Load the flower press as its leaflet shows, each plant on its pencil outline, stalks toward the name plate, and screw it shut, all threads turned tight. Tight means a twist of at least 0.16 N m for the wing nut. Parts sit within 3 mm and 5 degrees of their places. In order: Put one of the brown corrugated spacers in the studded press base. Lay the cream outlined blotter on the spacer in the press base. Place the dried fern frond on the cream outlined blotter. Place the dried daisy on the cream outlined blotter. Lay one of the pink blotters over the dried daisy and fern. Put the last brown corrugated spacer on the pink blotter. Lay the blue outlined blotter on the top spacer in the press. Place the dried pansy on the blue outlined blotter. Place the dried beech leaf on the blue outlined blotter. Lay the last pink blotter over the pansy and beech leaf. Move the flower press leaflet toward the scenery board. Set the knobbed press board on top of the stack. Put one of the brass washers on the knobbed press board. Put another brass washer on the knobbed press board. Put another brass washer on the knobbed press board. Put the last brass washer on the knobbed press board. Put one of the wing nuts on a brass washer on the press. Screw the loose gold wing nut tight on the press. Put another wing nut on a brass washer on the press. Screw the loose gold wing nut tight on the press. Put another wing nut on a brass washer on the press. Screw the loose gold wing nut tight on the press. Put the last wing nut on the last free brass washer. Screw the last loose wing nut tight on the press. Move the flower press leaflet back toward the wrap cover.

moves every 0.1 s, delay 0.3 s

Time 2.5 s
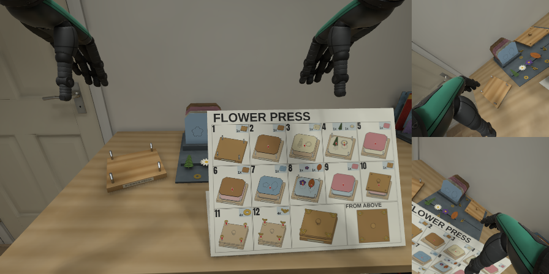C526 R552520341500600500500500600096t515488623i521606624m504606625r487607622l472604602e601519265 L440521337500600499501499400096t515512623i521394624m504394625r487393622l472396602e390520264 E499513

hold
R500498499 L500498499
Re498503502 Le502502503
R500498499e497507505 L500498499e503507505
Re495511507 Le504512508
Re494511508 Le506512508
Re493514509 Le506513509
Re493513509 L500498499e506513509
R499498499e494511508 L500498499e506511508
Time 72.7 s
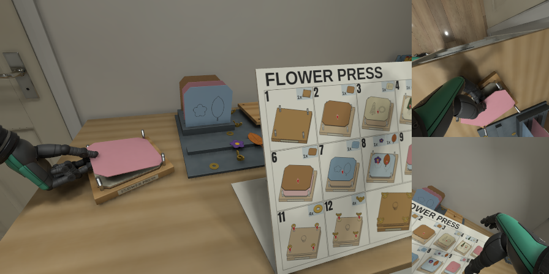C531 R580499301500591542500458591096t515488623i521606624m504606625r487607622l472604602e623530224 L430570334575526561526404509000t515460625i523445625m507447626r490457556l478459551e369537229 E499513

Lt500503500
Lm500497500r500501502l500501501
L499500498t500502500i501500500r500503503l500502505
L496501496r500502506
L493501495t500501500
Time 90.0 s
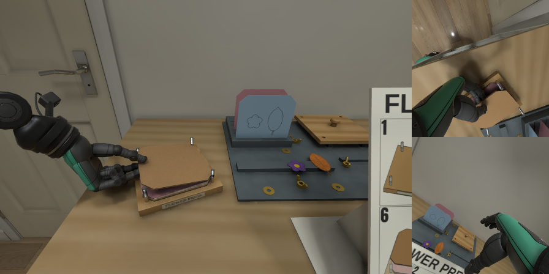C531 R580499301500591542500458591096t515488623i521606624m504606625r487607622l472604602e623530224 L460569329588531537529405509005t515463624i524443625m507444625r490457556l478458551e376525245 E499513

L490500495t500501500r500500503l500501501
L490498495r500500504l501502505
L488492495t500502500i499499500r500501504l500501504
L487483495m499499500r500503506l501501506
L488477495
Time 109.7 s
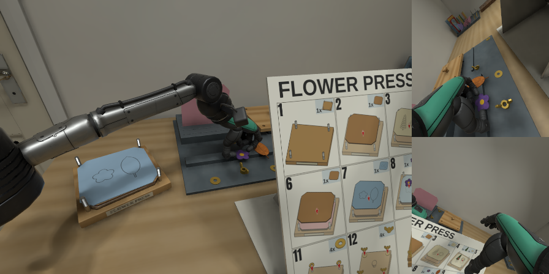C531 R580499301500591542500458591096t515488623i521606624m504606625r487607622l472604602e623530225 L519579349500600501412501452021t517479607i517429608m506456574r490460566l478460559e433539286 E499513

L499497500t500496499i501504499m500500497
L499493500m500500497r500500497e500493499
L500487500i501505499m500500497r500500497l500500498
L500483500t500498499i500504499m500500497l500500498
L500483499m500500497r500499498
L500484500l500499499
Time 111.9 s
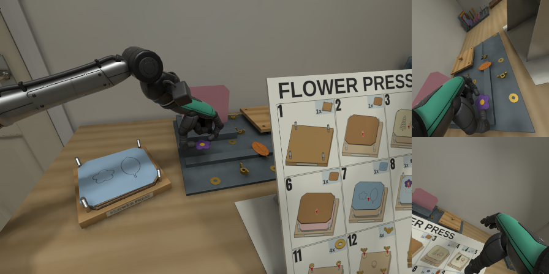C531 R580499301500591542500458591096t515488623i521606624m504606625r487607622l472604602e623530224 L488566341501600501419501441021t517479607i517429608m506456567r490459560l478459554e401534275 E499513

L447493485499491500500m500500499
L447495484499490500500
L447496485499488500500
L449498485499486500500
L453502485499485501500
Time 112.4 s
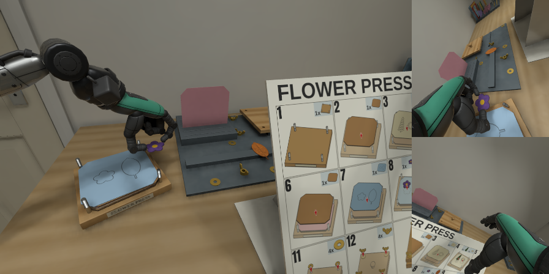C531 R580499302500591542500458591096t515488623i521606624m504606625r487607622l472604602e623531224 L462562334500600501428501430021t517479607i517429608m506455565r490458558l478459552e384535260 E499513

L466512488499487501500
L480521492500490501500
L492525496500494500500t500498499i501505498
L497523499t500499499i501504498m500500501l501500501
L500514500m500501502r500500501
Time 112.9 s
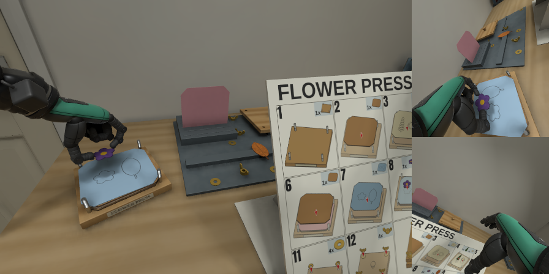C531 R580499302500591542500458591096t515488623i521606624m504606625r487607622l472604602e623531225 L440565328500600500446500416021t517479607i517429608m506455565r490458558l478459552e374537244 E499513

L500505500r500500502l501500502
Lm500500502
hold
hold
L502505500e500497500
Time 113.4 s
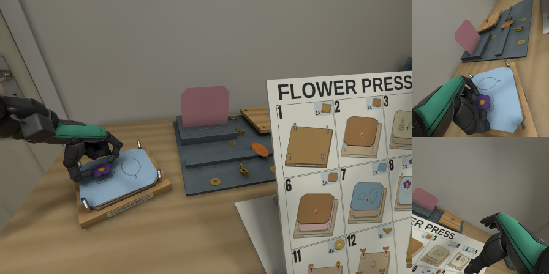C531 R580499302500591542500458591096t515488623i521606624m504606625r487607622l472604602e623531224 L439572327500600500449500414021t517479607i517429608m506456567r490458560l479459554e373539242 E499513

L503510500
L503512499
L502510499499500500500
L501506499
hold
L500500500
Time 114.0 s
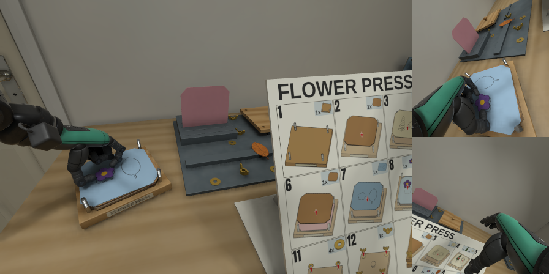C531 R580499302500591542500458591096t515488623i521606624m504606625r487607622l472604602e623530224 L440576327500600500449500414021t517479607i517429608m506456567r490458560l479459554e373539242 E499513

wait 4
L500501500
hold
hold
Lt500499500i500502500
Lt500500501i500501500
Lt500501500i500499500
Lt500502500i500498500
Lt500503500i500497500
Lt499504500i499496500
Lt499504500i500496500
hold
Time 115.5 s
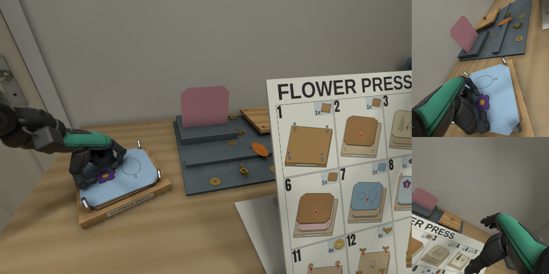C531 R580499302500591542500458591096t515488623i521606624m504606625r487607622l472604602e623531224 L440577327500600499449499414023t517480607i517428607m506456567r490458560l479459554e373539243 E499513

L500496500t500503501i500497501
L500489500
L500482500t500501500m500500501r500500501
L500479500t500498500i499500500m500501504r500500502l500501502
L500479500t500498499m500501505l500502503
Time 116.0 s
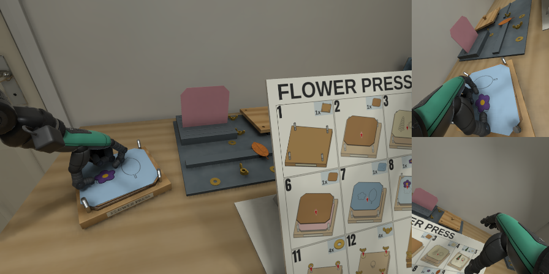C531 R580499302500591542500458591096t515488623i521606624m504606625r487607622l472604602e623530224 L440575327500600499449499414030t516485607i517424608m506456567r490458560l479459554e373538243 E499513

L500482500i500501500m500500505r500500502
L500487500m500500503r499500502l500501502
L500493500t500499500l500500502
Lm500500501r500500502
hold
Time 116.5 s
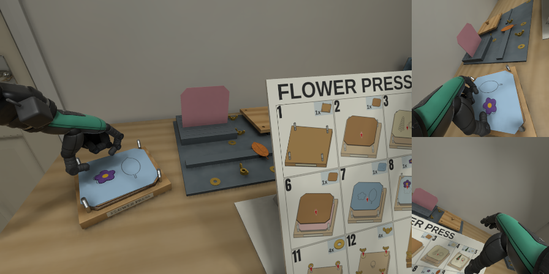C531 R580499302500591542500458591096t515488623i521606624m504606625r487607622l472604602e623530224 L440566327500600499449499414028t516483606i516424608m506456573r490458563l479461557e374537244 E499513

Lr500501501l500500501
Lr500501501 B500499498
B499495489
Lr500501501 B498486472
B497477454
L505498499 B497471443
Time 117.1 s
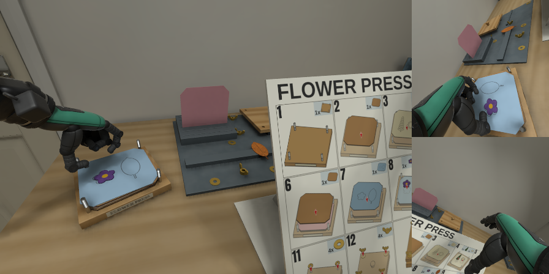C531 R580499302501591542500458591096t515488623i521606624m504606625r487607622l472604602e624530224 L440566327500600499449499414027t516482607i516424608m506456574r490459565l478461559e375536244 E499513

B496470441
B497474449
B498482465
B499492484
hold
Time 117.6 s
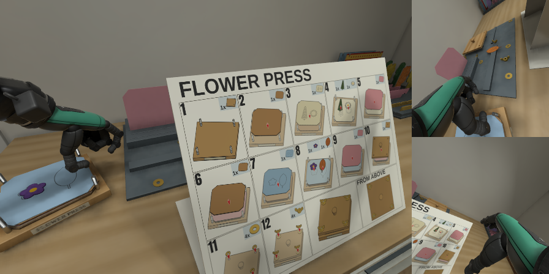C531 R580499302500591542500458591096t515488623i521606624m504606625r487607622l472604602e622530224 L440566327499600499449499414027t516482607i516424608m506456574r490460566l478461559e373536244 E499513

hold
hold
hold
hold
hold
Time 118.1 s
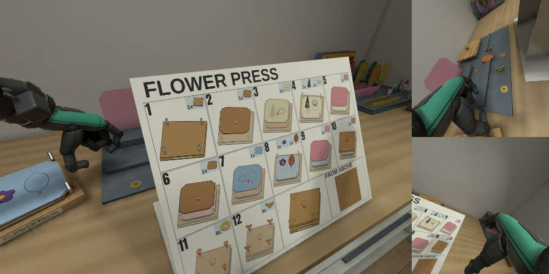C531 R580499302500591542500458591096t515488623i521606624m504606625r487607622l472604602e623531224 L440566327500600499449499414027t516482607i516424608m506456574r490460566l478461559e374536244 E499513

hold
hold
hold
L511499508500504500500t500501500i499499500
L522499517500509500500t500502500i499498499
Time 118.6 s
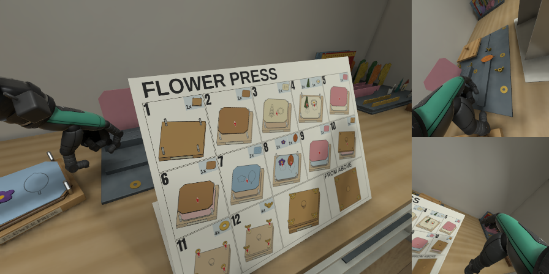C531 R580499302500591542500458591096t515488623i521606624m504606625r487607622l472604602e623531224 L440566327500600499449499414027t516482607i516424608m506456574r490460566l478461559e374536244 E499513

L535499527500514500500
L541498533500517500500i500499500
L546498536501519500500
L547498537501520500500e541497544
L548498537501520499500
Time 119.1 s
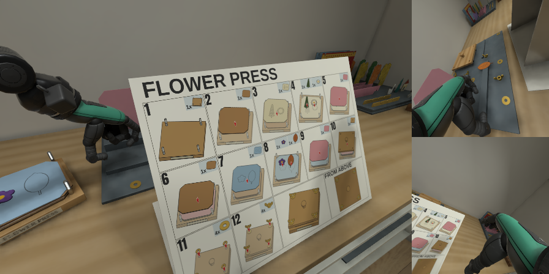C531 R580499302500591542500458591096t515488623i521606624m504606625r487607622l472604602e623530224 L452565336500600499435499424029t516484607i516422607m506456574r490460566l478461559e382536258 E499513

L547497537501519499500
L545499535501518499500
L540502531501516500500
L526510520501511500500
L511517509
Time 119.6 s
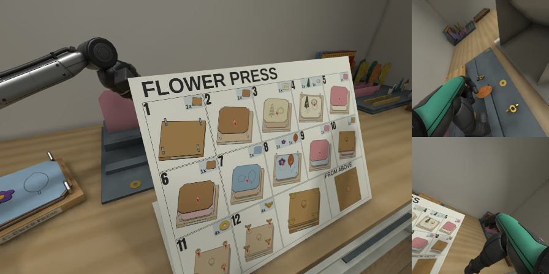C531 R580499302500591542500458591096t515488623i521606624m504606625r487607622l472604602e623530224 L475564354500600499414499450029t516484607i516422608m506456574r490460566l478461559e407535278 E499513

L501514503
hold
L500499500501500500500
hold
hold
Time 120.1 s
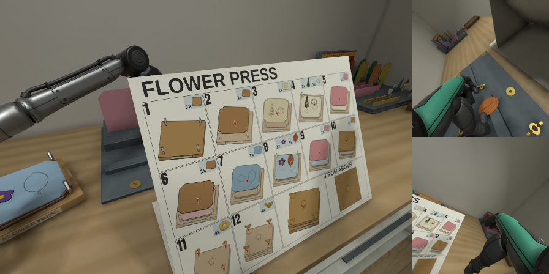C531 R580499302500591542500458591096t515488623i521606624m504606625r487607622l472604602e623530224 L482570360500600499409500458029t516484607i516422608m506456574r490460566l478461559e417538283 E499513

L499510500
L499519501
L499523501e497508499
L499518501e497505498
L499513500
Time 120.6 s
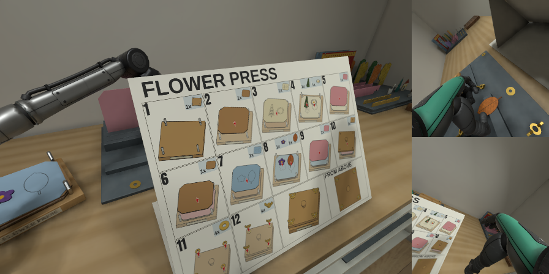C531 R580499302500591542500458591096t515488623i521606624m504606625r487607622l472604602e623530225 L482573360500600500409500458029t516484607i516422608m506456574r490460566l478461559e416540283 E499513

L500511499
L500507500
hold
hold
hold
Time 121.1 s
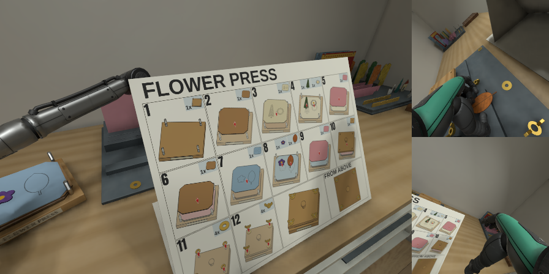C531 R580499302500591542500458591096t515488623i521606624m504606625r487607622l472604602e623531225 L482580360500600500409500458029t516484607i516422608m506456574r490460566l478461559e416542283 E499513

Lt501495500i501505500
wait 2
Lt500496500i500505500
Li500505500
hold
Lt500502500i500500501
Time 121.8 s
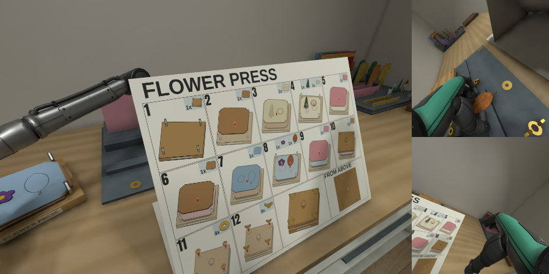C531 R580499302500591542500458591096t515488623i521606624m504606625r487607622l472604602e623531224 L482580360500600500409500458023t517480606i517427607m506456574r490460566l478461559e416542282 E499513

Lt500500499i500502499m500500499r500500499l501499499
L500502499t500498499i501503499m500500497r500500497l501499497
L500502499500500500500t500497499i500504499
L500500499m500500497r500500497
L500496500m500500497r500500497l500500498
L500491500i501505499m500500497l500500498
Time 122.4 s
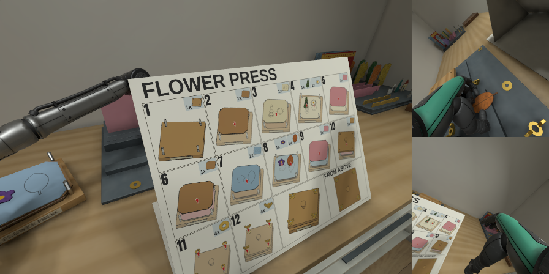C531 R580499302500591542500458591096t515488623i521606624m504606625r487607622l472604602e623531224 L482580360500600500409500458021t516479606i517430607m506456572r490460564l479460558e416542282 E499513

L500485500m500500497r500500497l500500498
L500483499t500500499i501504499m500500497r500499498l500499498
L500483499m500500499l500499499
L500487500r500499500
L500492500t500499500i500503499l501500501
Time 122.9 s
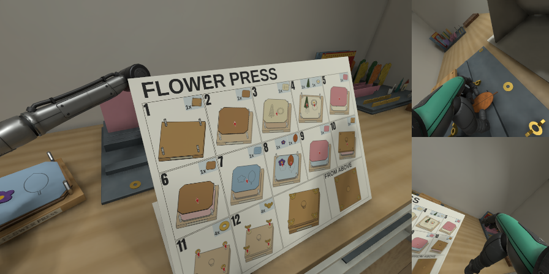C531 R580499302500591542500458591096t515488623i521606624m504606625r487607622l472604602e623530224 L482576360500600500409500458020t517478606i517429608m506456568r490460560l479460554e416540282 E499513

hold
hold
hold
L488499494500498500500
L474497487500496500500
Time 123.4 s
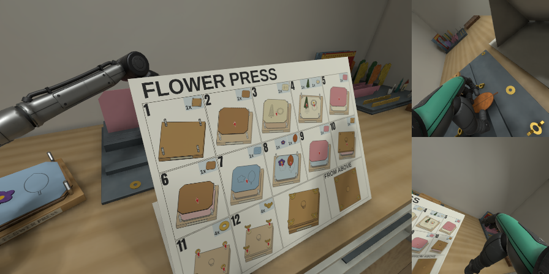C531 R580499302500591542500458591096t515488623i521606624m504606625r487607622l472604602e623531224 L482572360500600500409500458021t517479607i517430608m506456567r490459560l479459554e416539283 E499513

L460496480500494500500e456500479
L453495476500493499500e452499473
L448494474500493499500m500500501e452499468
L447493473499493500500t500497499i501505499
L447494472499492500500m500500499l500500499
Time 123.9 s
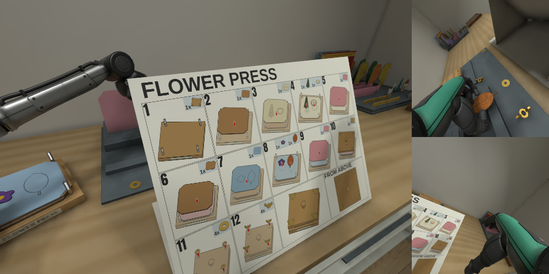C531 R580499302500591542500458591096t515488623i521606624m504606625r487607622l472604602e623530224 L471571355500600501412500453021t517479607i517430608m506456567r490459560l479459554e401539275 E499513

L447495472499492500500t500496499r500499498
L446495473499492500500i501506498m500499497l500500498
L446494473499493500500
L446494473499493500500l500499499
L447494473499493500500e478496457
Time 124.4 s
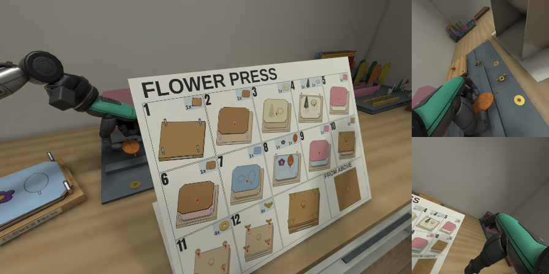C531 R580499302500591542500458591096t515488623i521606624m504606625r487607622l472604602e623531224 L445568341500600501419501441021t517479607i517430608m506456567r490458559l479459554e381540257 E499513

L447494473499492500500
L449496474499493500500
L456503478499494500500
L465512483499495501500
L480519490t500498498i500504498
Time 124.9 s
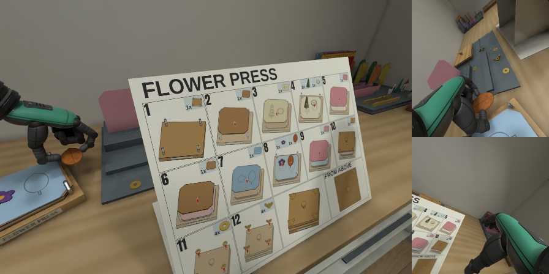C531 R580499302500591542500458591096t515488623i521606624m504606625r487607622l472604602e623531224 L418565328501600501427501431021t517479607i517430608m506455565r490458558l478459552e371539236 E499513

L492521496500499500500t500498499m500501501r500500501l500501501
L499515500m500501502l500501502
Lr500501502
L501500500m500500502
hold
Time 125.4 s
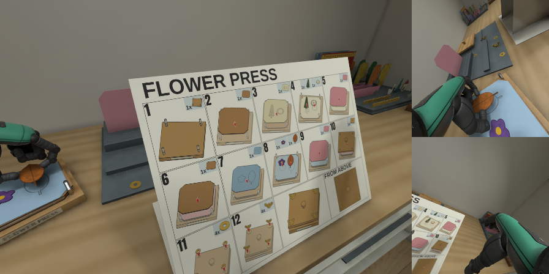C531 R580499302500591542500458591096t515488623i521606624m504606625r487607622l472604602e623531224 L406573322501600500431501427021t517479607i517430608m506456565r490458558l478459553e368540227 E499513

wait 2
L500504500
L500509501499501501500
L500511501
L500508501500501500500
L500504500
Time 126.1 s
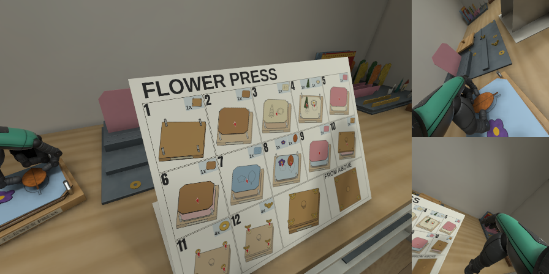C531 R580499302500591542500458591096t515488623i521606624m504606625r487607622l472604602e623531224 L406574322500600500431500427021t517479607i517430608m506456568r490459560l478460554e368540227 E499513

hold
hold
hold
Lt500499499i500502499
Lt500500501i500501500
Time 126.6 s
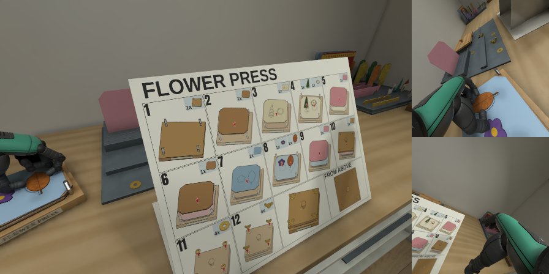C531 R580499302500591542500458591096t515488623i521606624m504606625r487607622l472604602e623531224 L406577323500600500431500428021t516479607i517430608m506456568r490459560l478460554e368540227 E499513

Lt500501500i500499500
Lt500502500i500498500
Lt500503500i500497500
Lt498504500i499496500
Lt498504501
Li499497501
L500497500t500503501i499497501
L500490500
L500482500t501501500
L500478500t501498499i500500499m500500503r500500502l500501502
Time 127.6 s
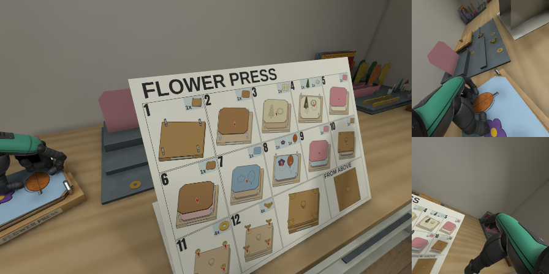C531 R580499302500591542500458591096t515488623i521606624m504606625r487607622l472604602e623531225 L406577323500600500431500428027t515483607i516426608m506456568r490459560l478460554e368540227 E499513

L500479500t501497499i500501499m500500505r500500503l501501504
L500482500m500500505r500499503
L500487500m500500504r500500502l501501502
L500493500r500500502l500500502
hold
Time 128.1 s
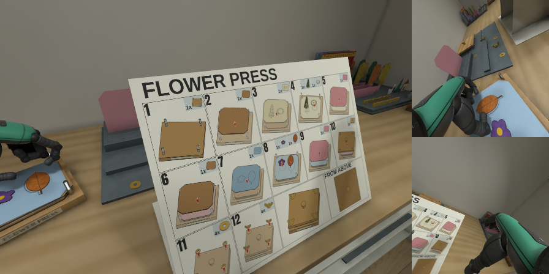C531 R580499302500591542500458591096t515488623i521606624m504606625r487607622l472604602e623531224 L406568323500600500431500428027t516482607i516424608m506456571r490459562l479461557e369539229 E499513

hold
Lr500501501
B500499501
B502496508
Lr500500501 B506489523
L500500500 B511480540
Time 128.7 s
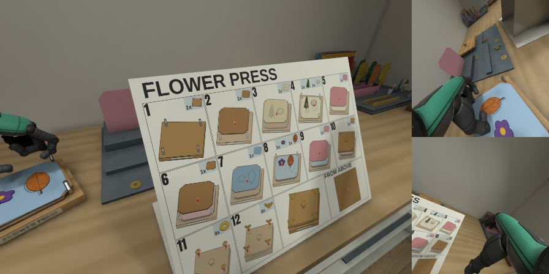C531 R580499302500591542500458591096t515488623i521606624m504606625r487607622l472604602e623531224 L406566323500600500431500428026t516482607i516424607m506456574r490459565l479461559e369539229 E499513

B516473555
B519468565
B522465573
B522463576
B522464574
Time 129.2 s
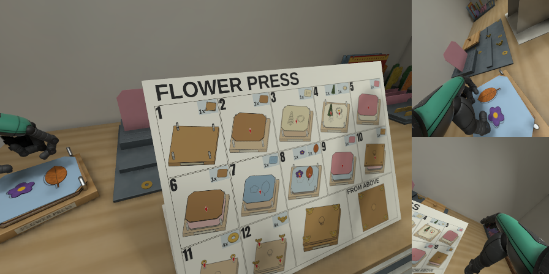C531 R580499302500591542500458591096t515488623i521606624m504606625r487607622l472604602e623531225 L406566323500600500431500428026t516482607i516424607m506456574r490459566l479461560e369539229 E499513

B519467567
B516473557
B512480542
B507488525
hold
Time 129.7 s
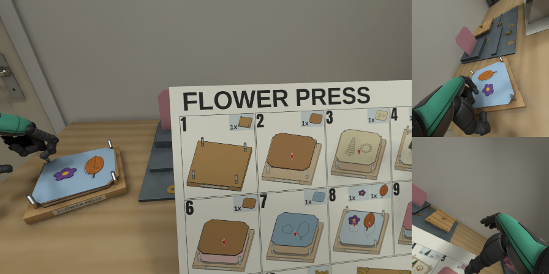C531 R580499302500591542500458591096t515488623i521606624m504606625r487607622l472604602e622530224 L406566323500600500431500428026t516482607i516424607m506456574r490459566l479461560e368539229 E499513

hold
hold
hold
hold
hold
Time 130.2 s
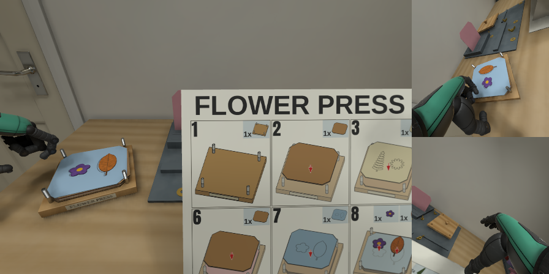C531 R580499302500591542500458591096t515488623i521606624m504606625r487607622l472604602e623531225 L406566323500600500431500428026t516482607i516424607m506456574r490459566l479461560e369539229 E499513

hold
hold
Lt500500501i500500502
Lt501504507i500494509m500500509
Lt503513515i501483516m499489532
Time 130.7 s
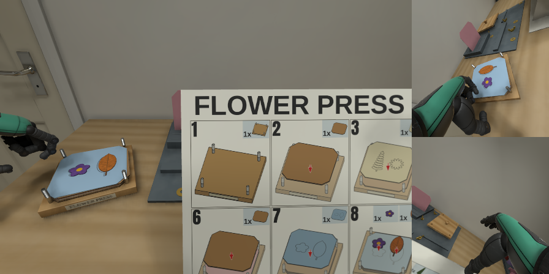C531 R580499302500591542500458591096t515488623i521606624m504606625r487607622l472604602e623531224 L406566323500600500431500428026t516482607i516424607m506456574r490459566l479461560e369539229 E499513

Lt499523516i503475515m499460548
Lt499525510i505480508m500447541
Lt500518502i505491501m501450520
Lt499509499i505496499m501470503
Lm501486499
hold
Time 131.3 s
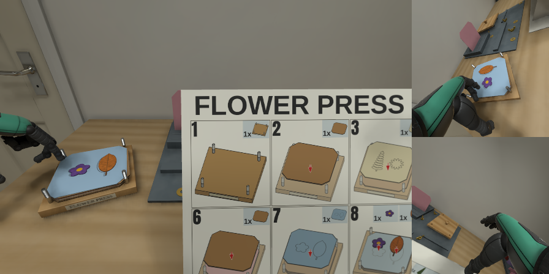C531 R580499302500591542500458591096t515488623i521606624m504606625r487607622l472604602e623531224 L406566323500600500431500428085t516506624i520397625m505415625r490459566l479461560e369539229 E499513

Lt499497501i501501501m501500500
L504497504499499496500t499490501i500509501m500507500
L509493512496497491500t499489501i500511501m500512500
L516489522494495484500t500488500i500511500m500512500
L522486529492493478500t500489500i500510500m500512500
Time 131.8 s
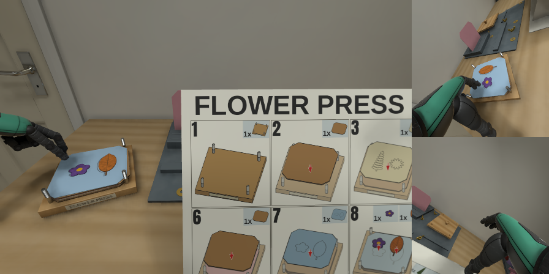C531 R580499302500591542500458591096t515488623i521606624m504606625r487607622l472604602e623531224 L406566323500600500431500428096t515511624i524395625m507395625r490459566l479461560e369539230 E499513

L526485533490492474500t500488500i500511500m500512500
L528486535489492472500t500486500i500511500m500512500
L529488537489491471500t500487500i500510500m500512500
L530489537489491471500t500489500i500511500m500512500
L530491537489490471500t500491500i500512500m500512500
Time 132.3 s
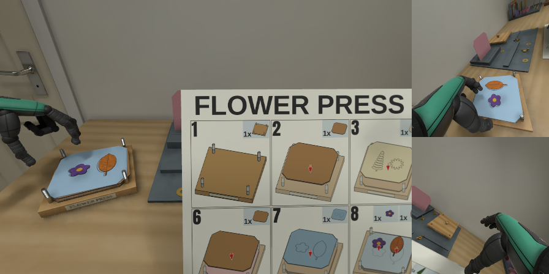C531 R580499302500591542500458591096t515488623i521606624m504606625r487607622l472604602e623531224 L417560335534593488441512420063t515492624i524414626m506414625r490459566l479461560e374541245 E499513

L531493536489490471500t500491500i500513500m500512500e519512527
L530495536489490470500t500491500i500513500m500512500e519513524
L531497536490491470500t500490500i500512500m500512500e522519523
L531500536489490471500t500490500i500507500m500506500e525529521
L532501535489488472500t500496500i500504500m500504500e527535518
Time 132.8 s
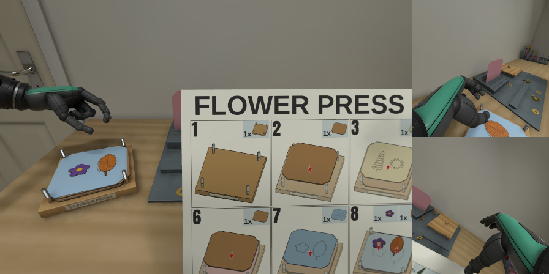C531 R580499302500591542500458591096t515488623i521606624m504606625r487607622l472604602e623531224 L434554353576562481462519409029t515476625i524432626m506432626r490459566l479461560e384547260 E499513

L532502534488485474500t500496500e524534512
L532502532487483477500t500497499i500503499m500504499r500500499e519530506
L532506527488484482500t500498500i500501500m500501500r499500500
L532512521491486486500
L529515513494491491500i500499500m500499500
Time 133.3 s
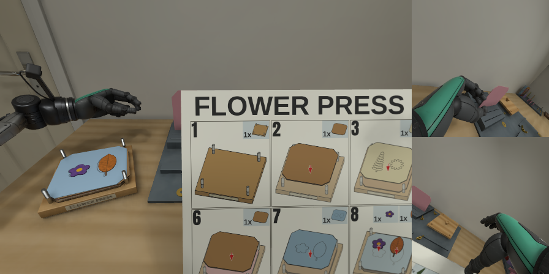C531 R580499302500591542500458591096t515488623i521606624m504606625r487607622l472604602e623531224 L451552371598517492490512401009t515466625i524442626m506442626r490459566l479461560e397561269 E499513

L523516506
L514511501
L508508500
R500500501 L497500501
hold
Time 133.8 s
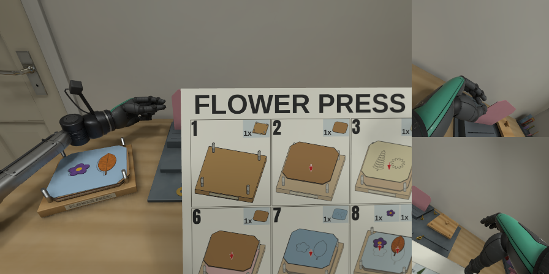C531 R580499302500591542500458591096t515488623i521606624m504606625r487607622l472604602e623531225 L464557380600500507507500400007t515465625i524442625m506442625r490460566l479461560e402567270 E499513

hold
hold
hold
Le498497500
Le495491500
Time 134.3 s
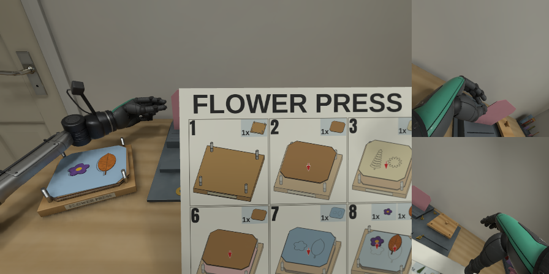C531 R580499301500591542500458591096t515488623i521606624m504606625r487607622l472604602e623530225 L464556380600500507507500400007t515465625i524442625m506442625r490460566l479461560e401567270 E499513

Le493487500
L500499499e493485500
Le494486501
Le495487501
hold
